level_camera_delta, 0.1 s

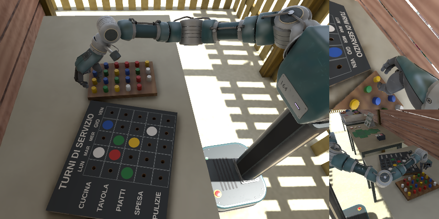R -241 631 552, 0 100 0, -88 0 -48, 34, tips 15 22 124, 24 72 125, 6 71 125, -10 40 66, -21 39 60. Base. Camera 715, 6 82 57, 100 -7 0

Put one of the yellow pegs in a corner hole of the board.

R501505501500500500501t500500500m500500500r500500500l500500500
